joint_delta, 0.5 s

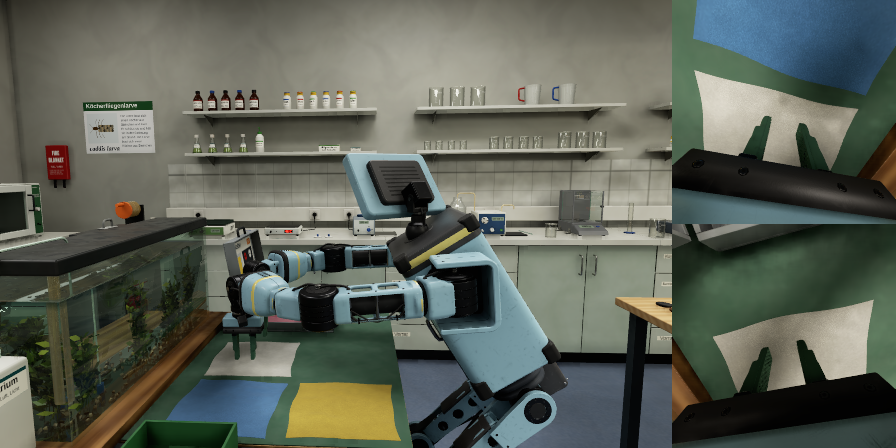R joints 119 9 -87 53 86 -89 -47, 654 -83 49, 0 1 -100, -100 -1 0, 36. L joints 117 12 -85 56 85 -90 -45, 649 97 49, -1 -1 -100, 100 2 -1, 36. Torso joints 330. Base. Camera 310 1296 579, 6 -99 -12, -100 -6 -1

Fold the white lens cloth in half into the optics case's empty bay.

R480493473482503536491500 L480495475486500537494500
